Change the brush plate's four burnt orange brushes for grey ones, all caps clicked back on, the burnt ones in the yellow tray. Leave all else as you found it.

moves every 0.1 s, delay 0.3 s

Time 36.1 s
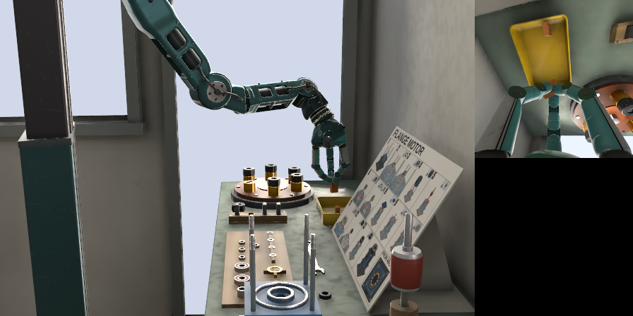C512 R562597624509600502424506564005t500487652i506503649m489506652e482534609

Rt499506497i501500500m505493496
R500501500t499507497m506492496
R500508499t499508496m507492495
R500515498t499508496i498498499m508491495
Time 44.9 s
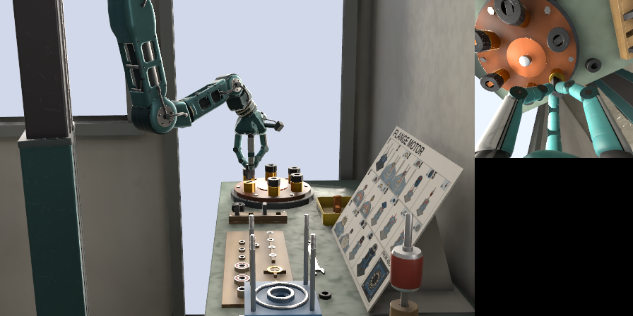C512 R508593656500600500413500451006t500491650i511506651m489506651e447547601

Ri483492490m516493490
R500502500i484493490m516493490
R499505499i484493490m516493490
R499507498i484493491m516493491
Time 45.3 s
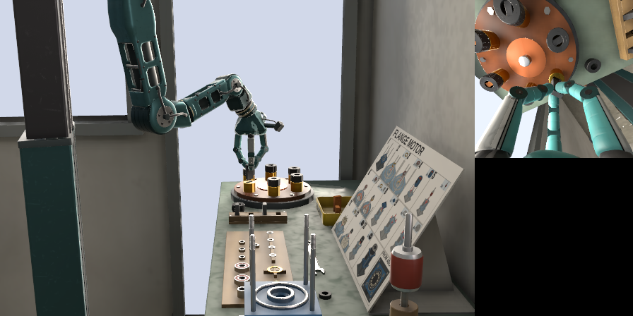C512 R508593655500600500413500451006t500491650i511506651m490506651e447547601

R500508499500499500500i483493490m516493490
R500510500i483493490m516493490
R500513500500500500500i483493490m516493490
R500514500i483493490m516493490
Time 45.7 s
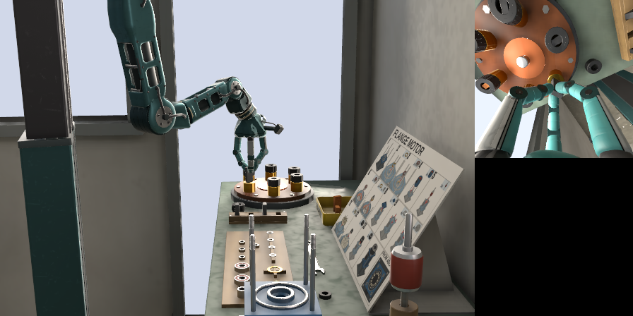C512 R508596655500600500413500451006t500491650i511506651m490506651e446548600

R500512500i483493490m516493490
R500507500i483493490m516493490
Ri483493490m516493490
Ri483493490m516493490
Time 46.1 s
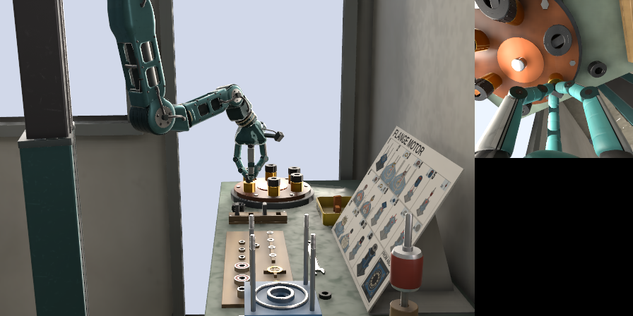C512 R508601655500600500413500451006t500491650i511506651m490506651e446548600

Ri483493490m516493490
Rt500507496i486494492m514494492
R500501500t500503499i494497497m506497497
Rt500499500i501500500m499500500
hold
Rt500498500i501501500m499501500
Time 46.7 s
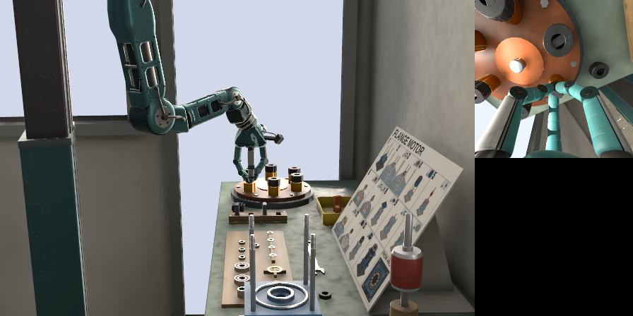C512 R508602655500600500413500451006t500491650i511506651m489506651e446548600

R500498500t500498500i502501500m498501500
R500495500t500495500i504502500m496502500
R500489500t500491501i507504500m492504500
R499485499t500496501i502501500m498501500
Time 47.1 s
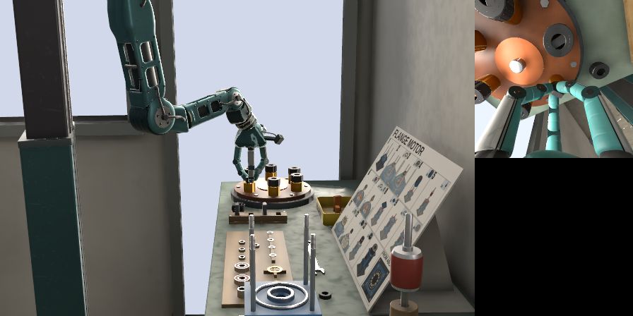C512 R508603655500600500413500451010t500489651i513507652m488507652e446548600

R497488492500505500500t500492502i505503501m495503501
R493497481500511500500t500489501i508505501m492505501
R488508470500516500500t500487501i510506501m490506501
R485517464500519500500
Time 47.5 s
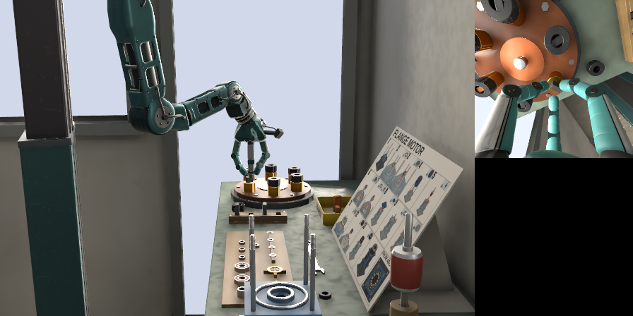C512 R508598655500600500413500452022t500482652i517510652m483510652e446548600

R485521462500519500500t500496500
R487521465499519500500
R490518473499518500500
R493512483499516500500
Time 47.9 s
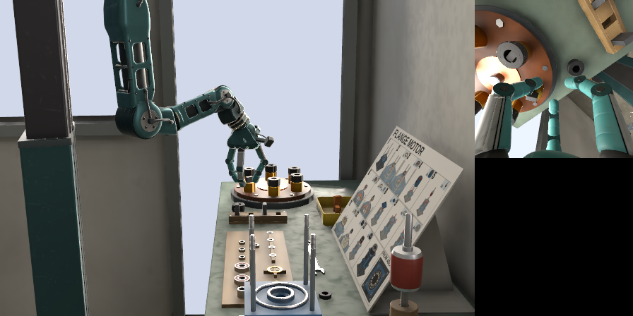C512 R502602642500600500403500474045t500469653i526515653m473515653e439549593

R497506491500510500500
R499502497
hold
hold
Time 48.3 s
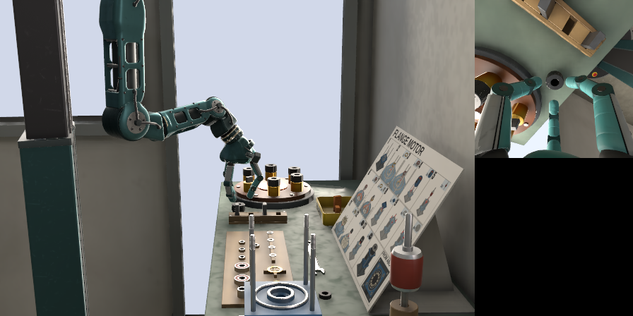C512 R498608631500600500400500499047t500468653i527516653m473516653e432548586

R500506501
R500513501
R500516501
R500515500t500503500i497498500m503498500
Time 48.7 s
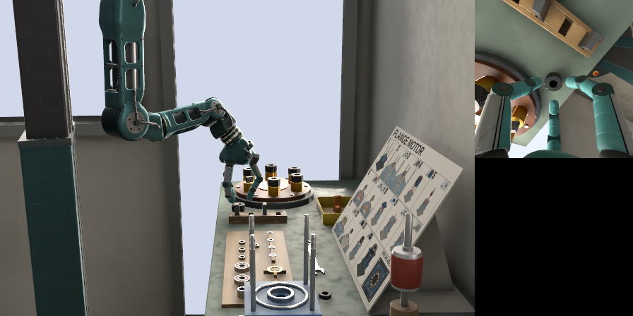C512 R498609631500600500400500500047t500468653i527516653m472516653e432548586

R500512500t500506500i495497500m505497500
R500508500i495497500
R500504500t500505500i495497500m505497500
Rt500505500i495497500m505497500
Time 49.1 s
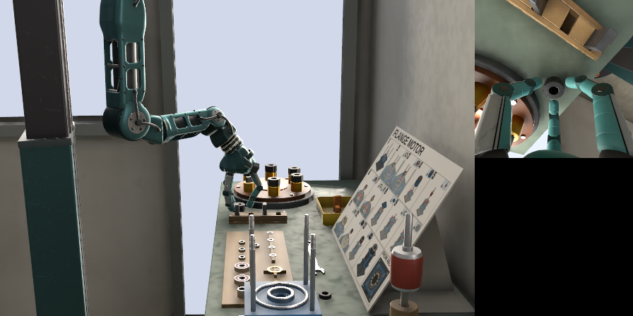C512 R498615631500600500400500500044t500470653i526515653m474515653e433548587

Rt500508497i489494496m510494496
Rt500518491i476486486m522487487
Rt500523488i471483481m528484482
R500496500t500520490i474485484m524486485
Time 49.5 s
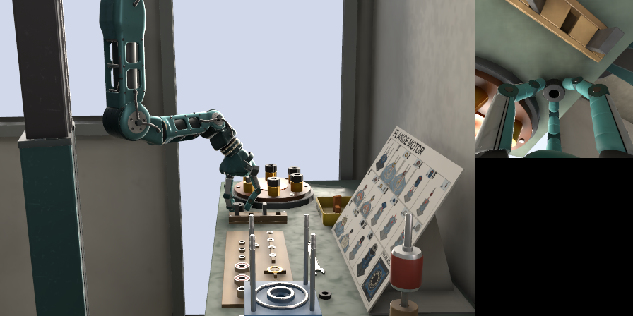C512 R498617631500600500400500500034t500475653i522513653m479512653e433548587

R501489501500501500500t500520490i474485484m525486484
R503478507500507500500t500521490i473484484m526485484
R505468516500513500500i473484483
R509464527499516500500
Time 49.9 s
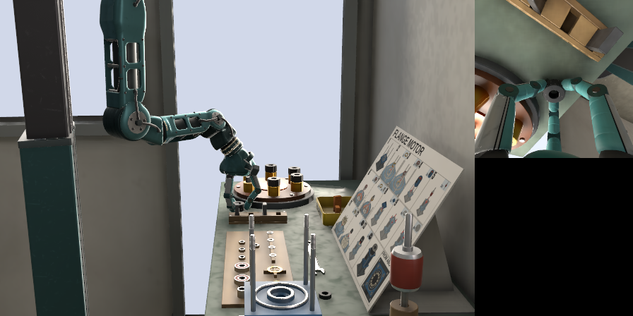C512 R498616631500600500400500500029t500477652i520512652m480511652e433548587

R513464535499518500500
R514468540500520501500
R513477540500520501500
R510491529499518500500
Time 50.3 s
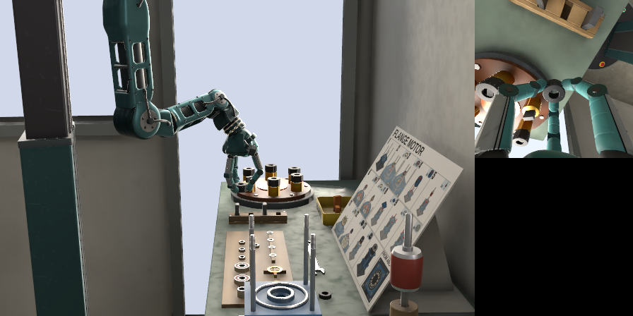C512 R501602639501600500402501520029t500477652i520512652m480511652e438549592

R506502516499515500500
R502505506500509500500
hold
hold
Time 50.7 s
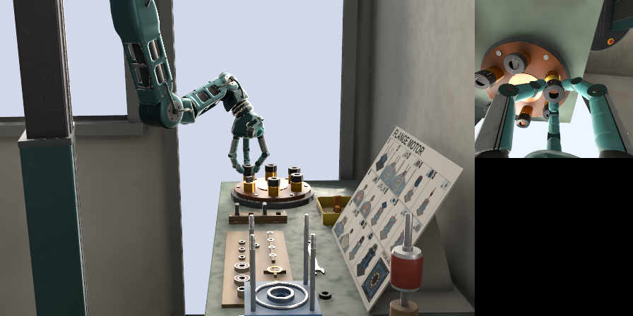C512 R506595654500600499411501546029t500477652i520512652m480511652e450546608

hold
R501506501
R501513501
R501515501
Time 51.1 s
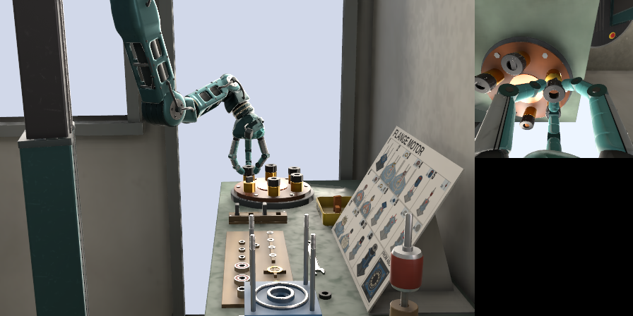C512 R506596654500600499414500551029t500477652i520512652m480511652e452545611

R500513500
R500510500
R500509499
R500508500
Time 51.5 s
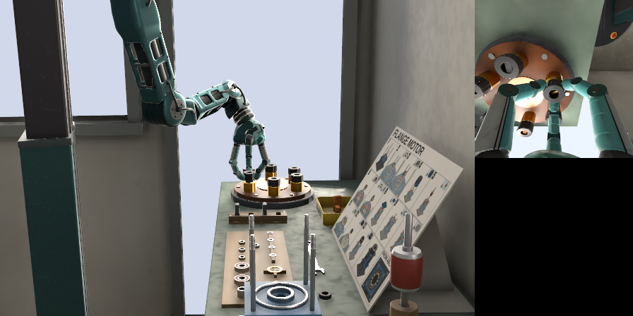C512 R507601655500600499414500551029t500477652i520512652m480511652e452545611

R500509500
R500509501t500521489i472484483m526485484
R500508501t500522489i472484482m527484483
R500504501t500523488i471483481m528484482
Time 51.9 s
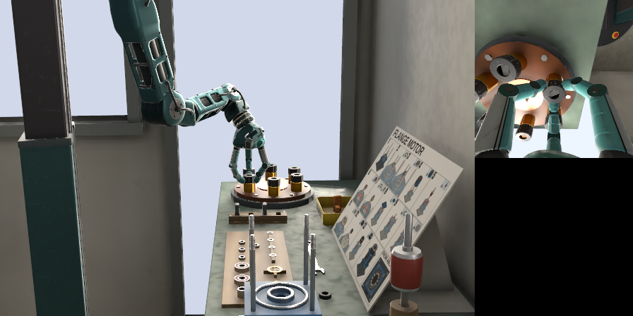C512 R507603655501600500414501551029t500477652i520512652m481511651e452545611

R500501501t500524488i469482480m529483481
R500499501t500524487m530483480
R500497501
hold
hold
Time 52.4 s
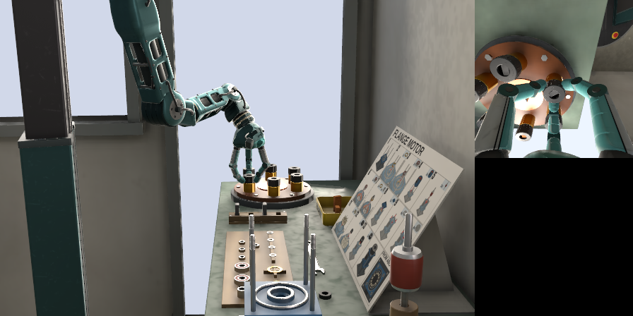C512 R507603655500600499414501551029t500478651i520512652m481511651e452545611

Rt500518491i476486486m523487486
R500499501t500506497i491495496m508495496
R500500501t500499500i501500500m499500500
Rt500499500
R500496500t500499500i501501500m499501500
R500490500t500499500i501501500m498501500
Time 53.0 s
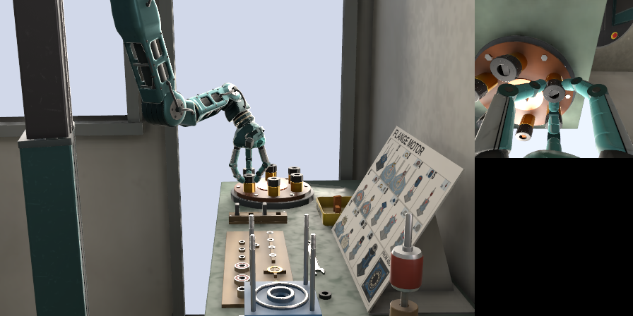C512 R507603655500600499414500551030t500477651i521512652m480511651e452545611

R500485500t500495500i504502500m495503500
R501482501500499500500t500494500i504503499
R506483510500494500500i504502500
R512486521500488501500i502501500m498501500
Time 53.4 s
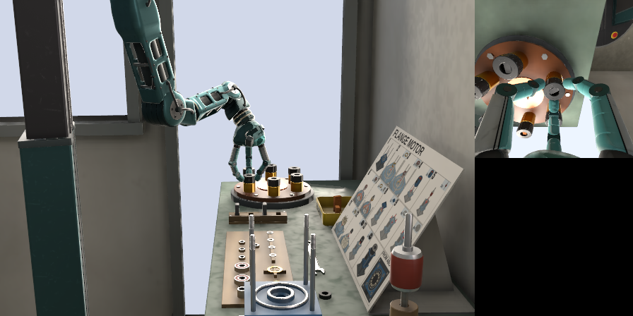C512 R507601655500600500414500551035t500474652i523513652m479512652e452545611

R519492533500483501500
R524497541500481500500
R525500544500481500500
R524503543501481500500
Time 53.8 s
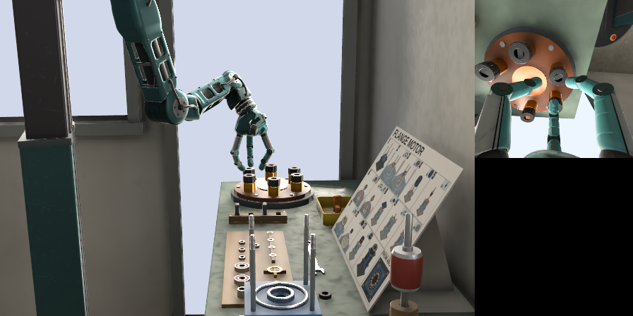C512 R509593659500600500409500542045t500469652i527516652m474515652e455543614

R520508535501482499500
R515512526501485499500
R509516514501491500500
R503518505t500501500i498499500m501499500
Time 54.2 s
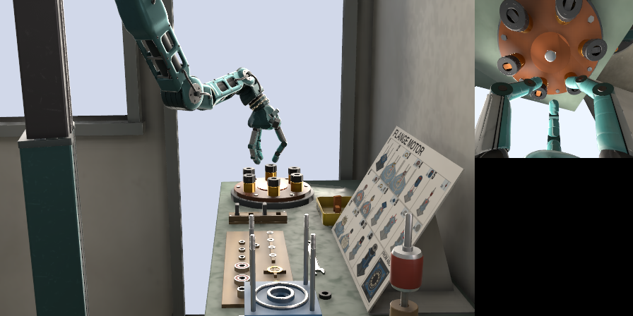C512 R520593677499600499401499515046t500469652i527516652m474515652e464536627

R500516500t500507500i493496500m506496500
R500510500t500511500i490494500m509495500
R500505500t500511500i490494500m509495500
Rt500505500i498499500
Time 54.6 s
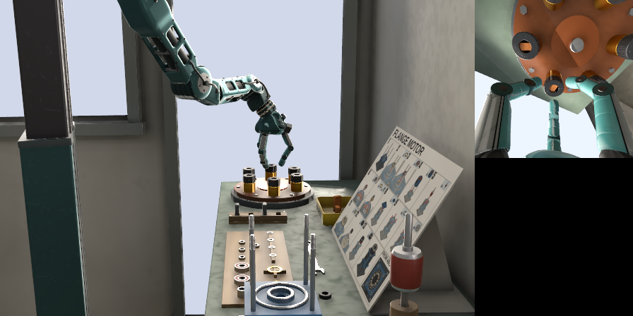C512 R524600684499600499400499501046t500469652i527516652m474515652e468531633

Rt500508496i486492493m512493494
Rt500519489i473485482m524486484
Rt500527484i465480474m532482475
R500498499t500526485i466480475m531482477
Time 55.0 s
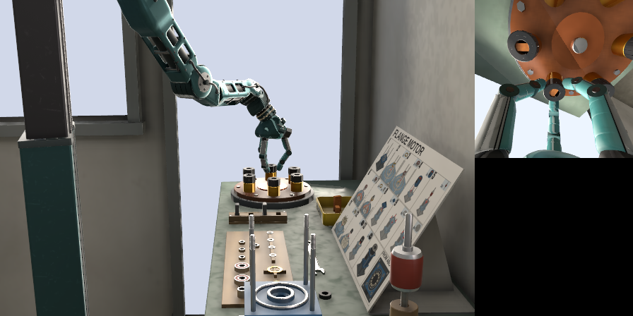C512 R524602685500600500400500501032t500476653i522513654m479512653e469530633

R500495499t500520490i472484483m524486485
R500493499
R500492500t500517492i475485485m520489488
R500488500
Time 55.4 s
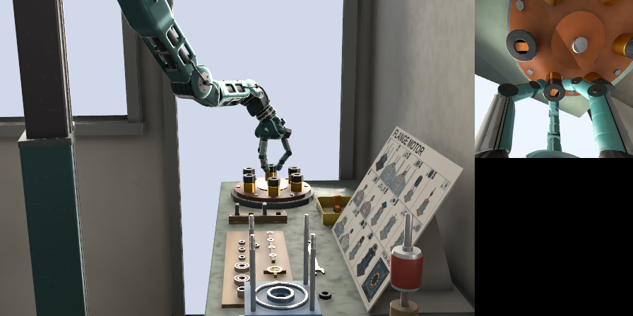C512 R524602685499600500400499501029t500477651i521512652m482511651e468531633

R499484498
R494483488i475485485m521489488
R489486476
R483490464t500519491i474484484m522488487
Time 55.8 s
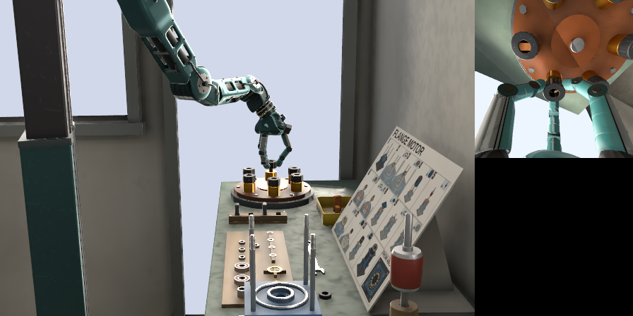C512 R524598684500600500400500501030t500477651i521512652m481511651e468531632

R480494457t500522489i471482481m525486484
R478499454t500525487i468480477m528484481
R478502454t500526486i467480476m530484480
R479506455i467480476m530484480
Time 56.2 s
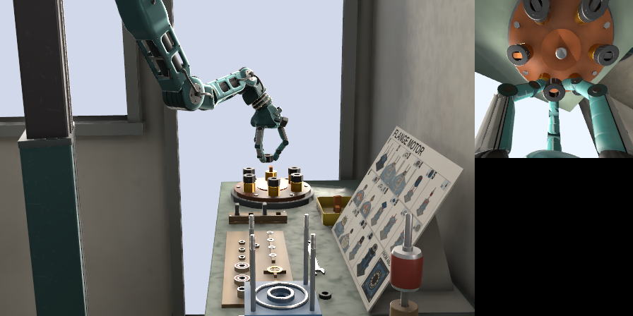C512 R520592675500600500400500501030t500477651i521512652m481511651e462538623

R479509456i467480476m529484480
R479513456i467479476m529484480
R480517457t500520490i472483482m524488486
R482525462t500517492i475484485m520489489
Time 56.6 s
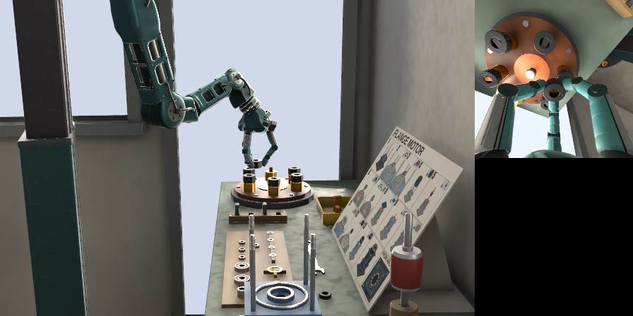C512 R510593656500600501400500501029t500477651i521512652m482511651e450546606

R484532468i475484485m520489489
R489535478i476484485m521489489
R494535487i476484485m521489489
R498528495t500519491i474483483m522488487
